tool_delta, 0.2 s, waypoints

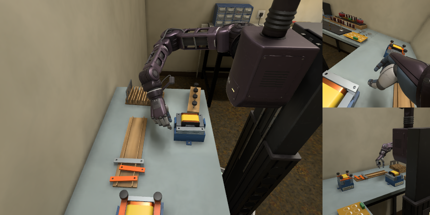R 38 524 504, 43 90 -5, -5 -3 -100, 15, tips 13 20 104, 13 59 105, 6 36 62, -8 34 55, -18 33 50. Base. Camera 662, 0 66 75, 100 -1 0

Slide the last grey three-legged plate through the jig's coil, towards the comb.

R485493502502495507510t500492500i500508500m500500500r500500500l500500500 B500500500
